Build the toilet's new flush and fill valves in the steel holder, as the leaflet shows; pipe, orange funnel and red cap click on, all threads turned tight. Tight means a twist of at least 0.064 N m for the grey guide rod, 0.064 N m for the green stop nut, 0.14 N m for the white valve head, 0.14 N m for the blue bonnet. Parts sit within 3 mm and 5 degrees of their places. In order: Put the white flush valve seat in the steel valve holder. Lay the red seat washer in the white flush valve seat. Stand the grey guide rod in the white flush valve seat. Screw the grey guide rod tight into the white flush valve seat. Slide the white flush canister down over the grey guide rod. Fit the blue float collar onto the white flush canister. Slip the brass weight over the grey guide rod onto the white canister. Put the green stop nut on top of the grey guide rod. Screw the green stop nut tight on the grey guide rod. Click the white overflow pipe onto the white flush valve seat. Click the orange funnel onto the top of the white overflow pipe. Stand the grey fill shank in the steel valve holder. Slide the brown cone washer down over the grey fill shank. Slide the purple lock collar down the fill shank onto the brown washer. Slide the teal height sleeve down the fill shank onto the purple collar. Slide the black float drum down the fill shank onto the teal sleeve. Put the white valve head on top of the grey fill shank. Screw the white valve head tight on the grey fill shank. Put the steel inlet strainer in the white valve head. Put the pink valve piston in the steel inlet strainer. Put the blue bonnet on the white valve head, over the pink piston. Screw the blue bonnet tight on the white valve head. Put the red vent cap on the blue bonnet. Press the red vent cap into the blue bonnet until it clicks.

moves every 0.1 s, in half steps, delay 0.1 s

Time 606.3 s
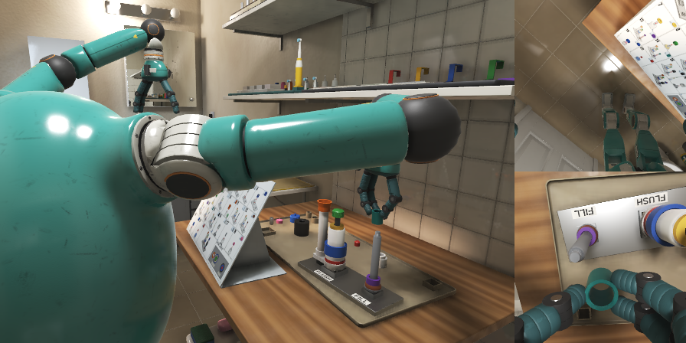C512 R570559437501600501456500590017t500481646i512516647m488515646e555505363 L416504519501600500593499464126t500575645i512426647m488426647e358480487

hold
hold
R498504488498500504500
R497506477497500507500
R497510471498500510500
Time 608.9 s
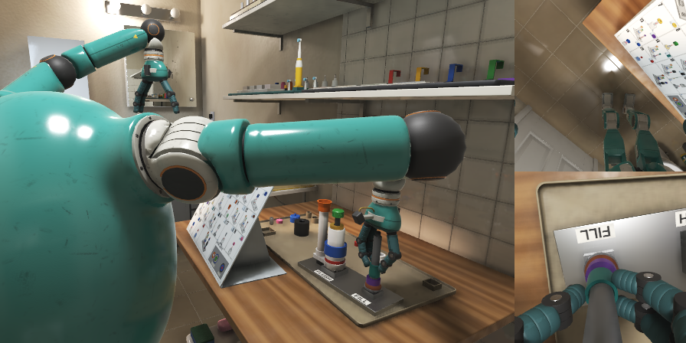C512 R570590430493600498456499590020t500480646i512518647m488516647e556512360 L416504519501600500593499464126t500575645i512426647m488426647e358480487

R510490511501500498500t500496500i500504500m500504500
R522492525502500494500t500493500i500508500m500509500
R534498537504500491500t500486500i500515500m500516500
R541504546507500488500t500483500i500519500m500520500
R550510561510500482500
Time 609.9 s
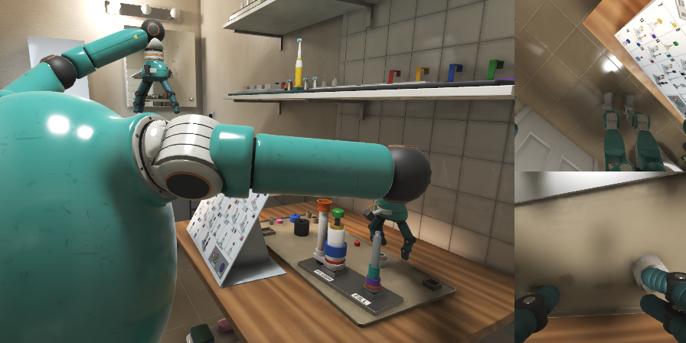C512 R592593464520597512455498589063t500459646i512540647m488540647e556528384 L416504519501600500593499464126t500575645i512426647m488426647e358480487

R512516588509492480500e483520565
R500514576511480481500
R496508550513460480500
R494508524516444479500
R495504511520438480500
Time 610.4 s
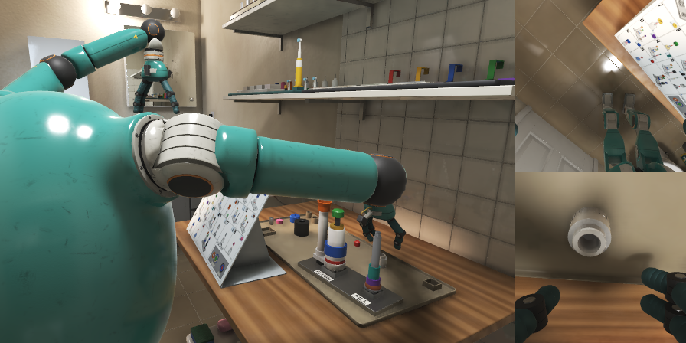C512 R592596478530591530432499573064t500459646i512540647m488540647e554532389 L416504520501600500593499464126t500575645i512426647m488426647e358480487

R496504509521436483500
R495504511522436485500
R492504514523436488500
R493504517523442492500
R495504517522446494500
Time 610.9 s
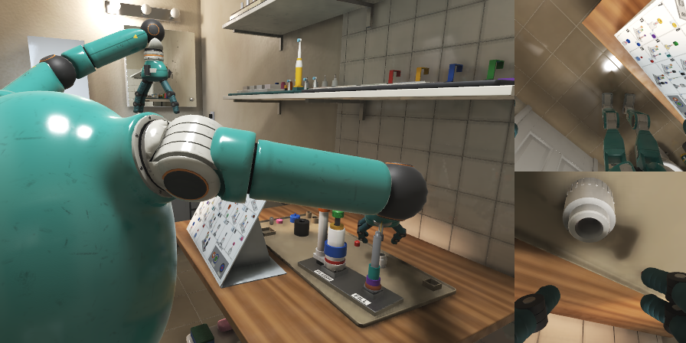C512 R590597482514577562403499524064t500459646i512540647m488540647e555534378 L416504519501600500593499464126t500575645i512426647m488426647e358480487

R479504534512462497500
R455504563499482497500
R437502580489496500500
R429502578485500500500e485492576
R425498572482502501500
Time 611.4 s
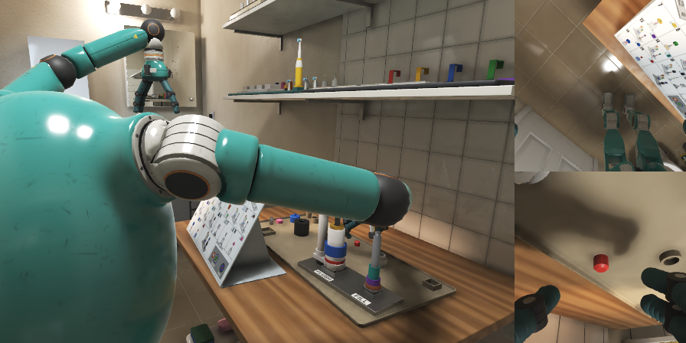C512 R577598499504578563400500506064t500459646i512540647m488540647e552538391 L416504520501600500593499464126t500575645i512426647m488426647e358480487

R424494570482502501500
R423494567482500501500
R419492567480500500500
R418492565480500502500
R418490563481500503500
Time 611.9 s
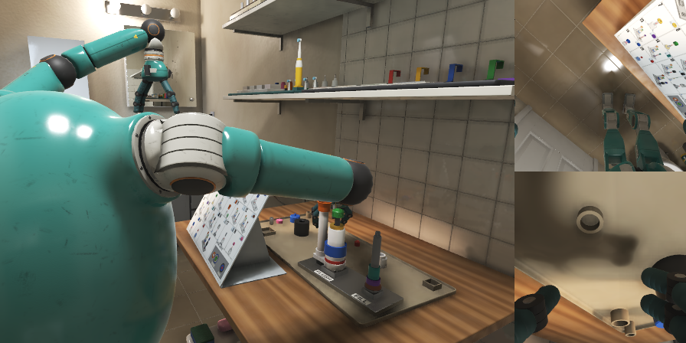C512 R555596517503588547400500506064t500459646i512540647m488540647e542536415 L416504519501600500593499464126t500575645i512426647m488426647e358480487

R423490558484500502500
R432490551485502500500
R453492534489502500500
R481496514
R499500502
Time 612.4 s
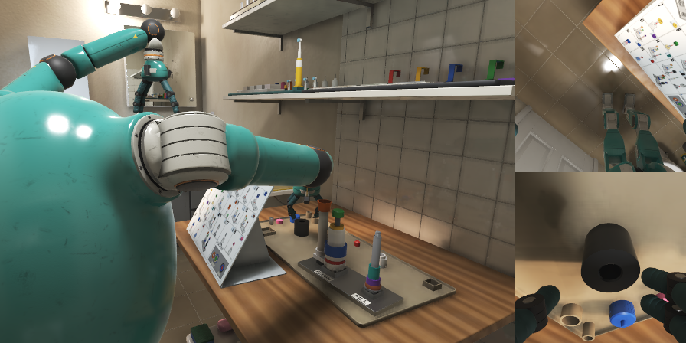C512 R539594528503593537400500507064t500459646i512540647m488540647e529533431 L416504520501600500593499464126t500575645i512426647m488426647e358480487

hold
hold
R495506502
R492514503500498500500
R492526503
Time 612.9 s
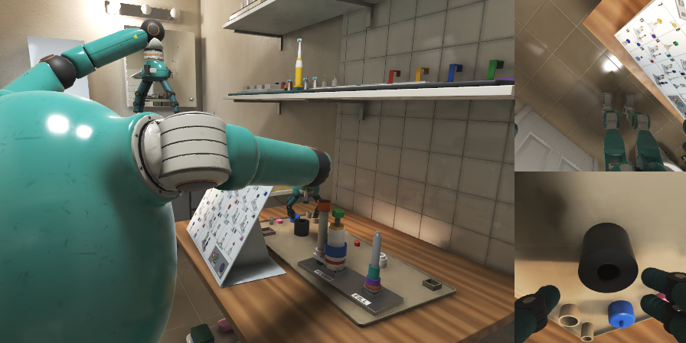C512 R539595528502593537400500506064t500459646i512540647m488540647e528534432 L416504519501600500593499464126t500575645i512426647m488426647e358480487

R495534502
R498536499
R500530500
R500518500
R500506500
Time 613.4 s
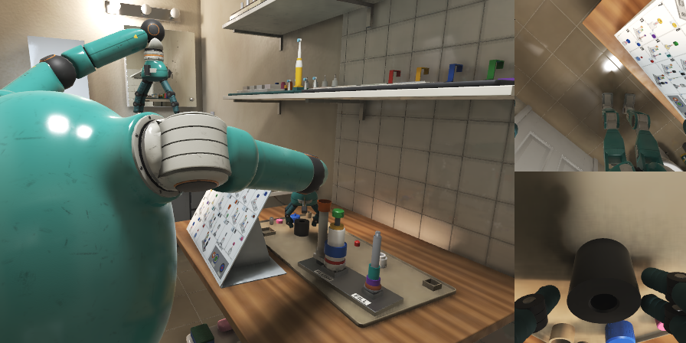C512 R538603528502593537400500506064t500459646i512540647m488540647e526538433 L416504519501600500593499464126t500575645i512426647m488426647e358480487

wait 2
Rt500501500i500499500m500499500
Rt500505500i500495500m500495500
hold
Rt500505500i500495500m500495500
R500500500t500506500i500495500m500495500
Rt500506500i500494500m500495500
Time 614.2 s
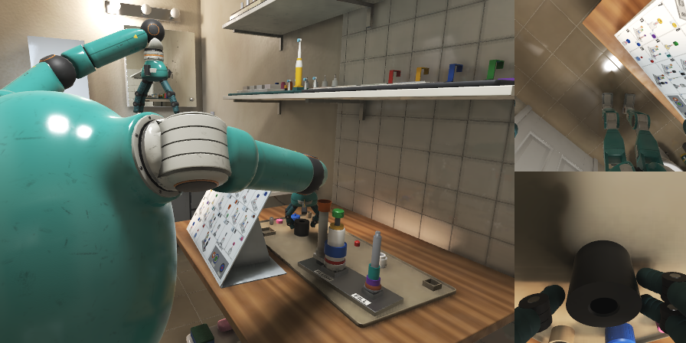C512 R538603528502593537400500506052t500465646i512535647m488534647e526538433 L416504519501600500593499464126t500575645i512426647m488426647e358480487

Rt500506500i500494500m500495500
Rt500501500i500499500m500495500
Rt500505499i500497499m500498500
Rt500509497i500493498m500495498
Rt500514496i500490498m500492498
R500498500
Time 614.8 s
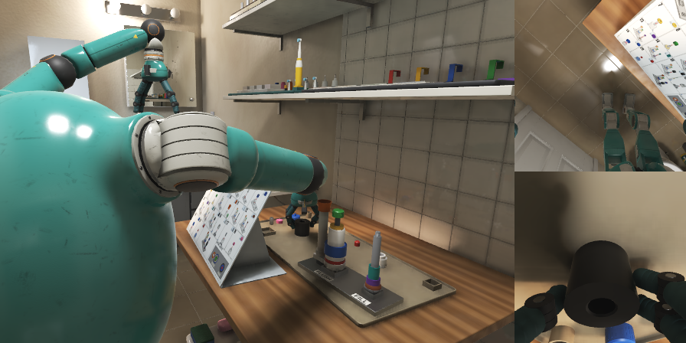C512 R538603528502593537400500506046t500469645i512533647m488531646e526538433 L416504519501600500593499464126t500575645i512426647m488426647e358480487

R500494500i500490498
R503478497m500491498
R508458491500502500500e525474487
R515438480497504501500
R522426468496506500500
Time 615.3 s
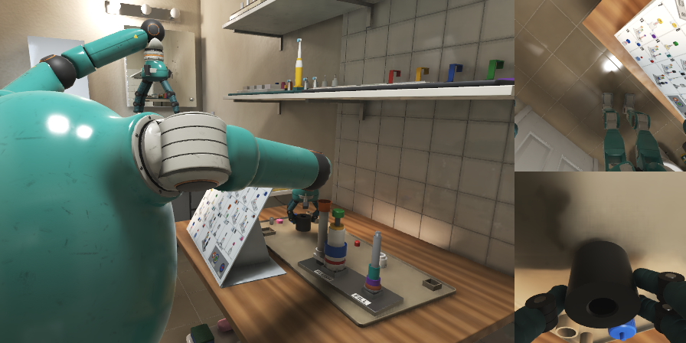C512 R540594526503593537400500508046t500469645i512533647m488531646e531533430 L416504519501600500593499464126t500575645i512426647m488426647e358480487

R526418459496508500500
R527416453495510502500
R526418446493512501500
R526422439491512500500
R524426434490514502500
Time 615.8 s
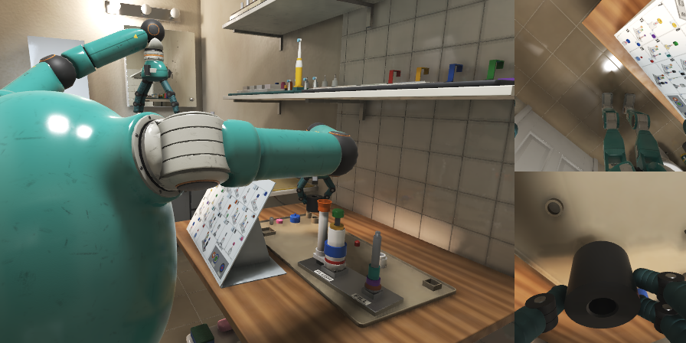C512 R548572512506595531402501517046t500469645i512533647m488531646e542522419 L416504519501600500593499464126t500575645i512426647m488426647e358480487

R522432429490514502500
R522438424489516504500e530460450
R522444420489516504500e528460447
R519450415488516503500
R517456411487516505500
